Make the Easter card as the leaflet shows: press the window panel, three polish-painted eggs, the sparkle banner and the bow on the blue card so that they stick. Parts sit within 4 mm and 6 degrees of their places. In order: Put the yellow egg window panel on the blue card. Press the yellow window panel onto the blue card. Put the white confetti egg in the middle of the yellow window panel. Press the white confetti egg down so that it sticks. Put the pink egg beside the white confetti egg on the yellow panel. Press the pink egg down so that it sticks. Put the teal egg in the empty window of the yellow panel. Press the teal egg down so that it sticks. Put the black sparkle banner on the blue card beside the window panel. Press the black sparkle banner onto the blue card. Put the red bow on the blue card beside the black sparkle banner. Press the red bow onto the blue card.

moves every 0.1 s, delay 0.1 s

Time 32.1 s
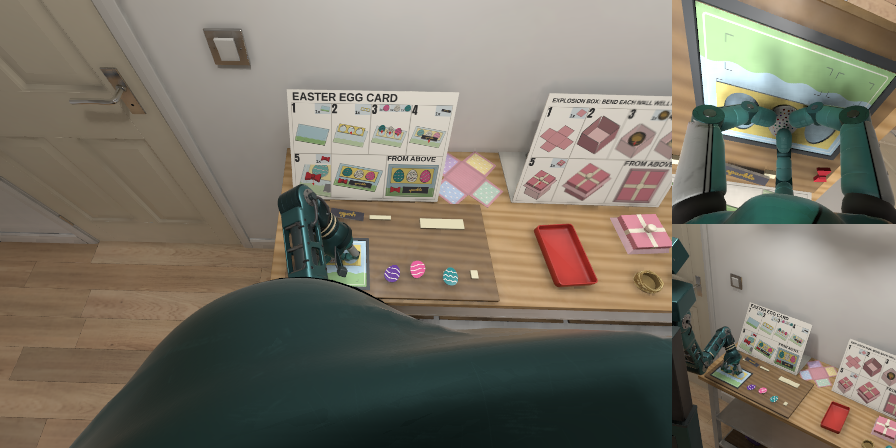C562 R496699330500600500403500526016t500482635i513507635m487508635e490642270

hold
R500504500t500501501m501499500
hold
hold
R500494500500500500500t500499501i501501501m499501501
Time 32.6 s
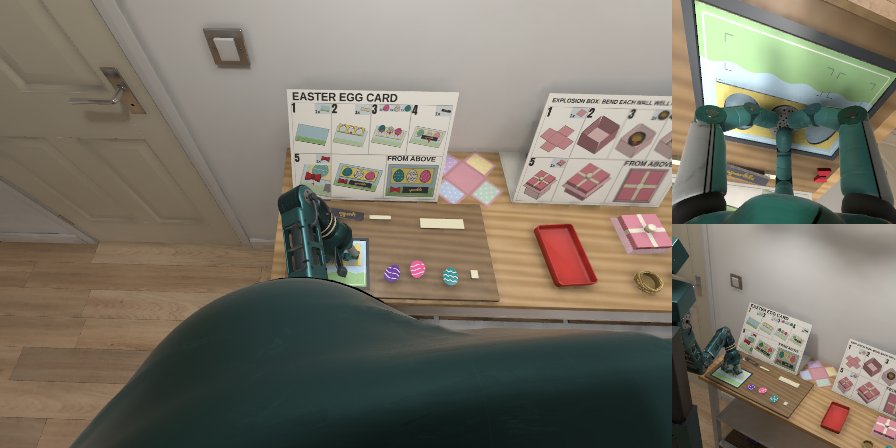C562 R496699330500600500403500526012t500484634i512507634m489507634e490642270

R501485500501500500500t500493502i507504502m493504502
R507481499506501501500t500487501i513507502m487508502
R515483496511503503500t500487502i514508502m486508502
R528486493511508502500t500491501
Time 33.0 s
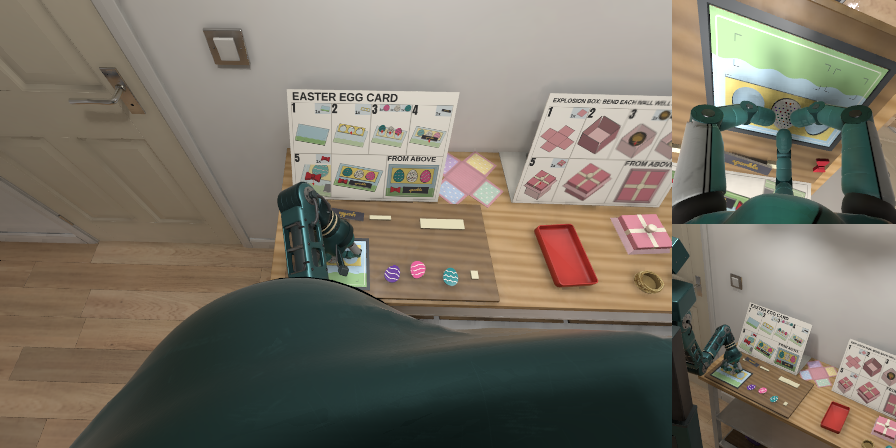C563 R498694329499600503404498526025t500478636i517510635m483510635e491643267

R540490492508512501500
R547495491504515500500
R550499492500516499500
R551500492498517499500
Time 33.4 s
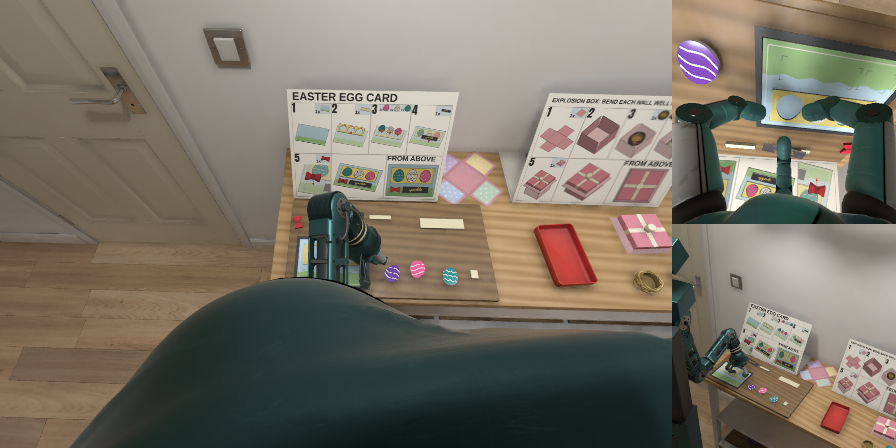C562 R516690326499599516411492544046t500469637i527515637m473515637e497644261

R551500492498517499500
R551500491497517499500
R549501491496516500500
R542502494494515501500
